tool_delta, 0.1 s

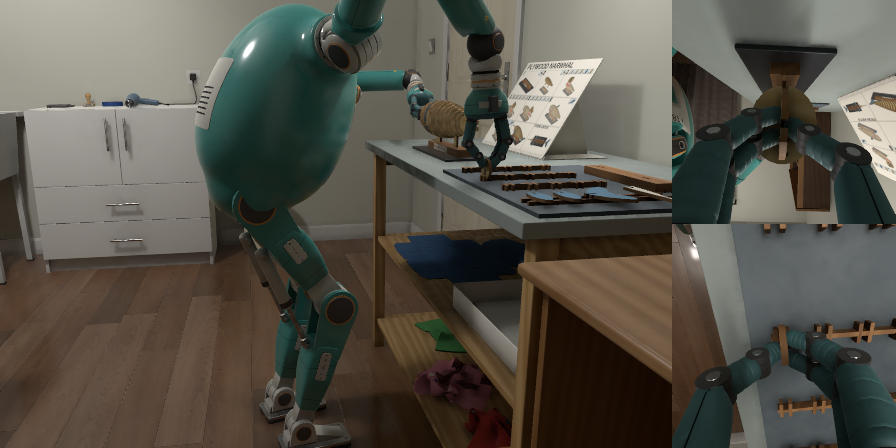R 313 166 1202, 7 100 2, 99 -7 14, 1, tips 0 -9 145, 12 9 146, -12 9 146. L 298 112 1896, 14 46 -88, 99 -1 15, 0, tips 0 9 145, 12 -9 146, -12 -9 146. Base. Camera 1017, 0 24 97, 100 1 0

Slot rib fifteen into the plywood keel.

R503502475499500494499t500521488i500484492m500485492 L500500500t500482491i500517491m500517491 B500500500
